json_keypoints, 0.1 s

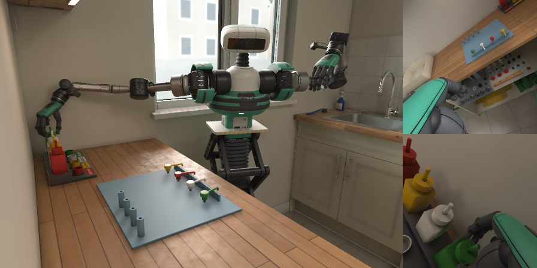R 12 -881 132, 0 -1 -100, 72 -70 1, 40, tips 15 19 124, 24 74 126, 6 74 126, -10 40 66, -21 39 59. L 298 236 337, 0 0 -100, -46 89 0, 96, tips 15 12 123, 21 -106 124, 4 -106 125, -13 -107 122, -28 -104 102. Base. Camera 1295 -510 438, -94 23 -26, 24 97 0
{"right": {"points": [11.9, -880.2, 251.6, -9.5, -860.4, 131.4, 33.5, -901.9, 131.8], "thumb": [15.0, 19.2, 124.4], "index": [24.1, 73.8, 125.5], "middle": [6.2, 74.2, 125.8], "ring": [-9.9, 40.5, 66.0], "little": [-21.0, 38.9, 59.2]}, "left": {"points": [298.3, 236.2, 457.5, 271.3, 287.3, 337.4, 325.0, 184.5, 337.5], "thumb": [15.1, 12.0, 123.1], "index": [21.1, -105.7, 124.2], "middle": [4.0, -106.2, 125.3], "ring": [-12.5, -106.9, 121.5], "little": [-28.1, -104.4, 102.2]}, "base": [0.0, 0.0, 0.000]}

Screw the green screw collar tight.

{"right": {"points": [12.0, -880.3, 251.6, -1.1, -868.0, 131.4, 25.5, -894.4, 131.7], "thumb": [15.0, 26.6, 124.4], "index": [24.1, 68.0, 125.6], "middle": [6.2, 68.4, 125.8], "ring": [-9.9, 40.4, 66.1], "little": [-20.6, 38.9, 59.3]}, "left": {"points": [298.7, 236.2, 457.4, 271.6, 287.4, 337.3, 325.3, 184.6, 337.4]}, "base": [0.0, -0.2, 0.000]}
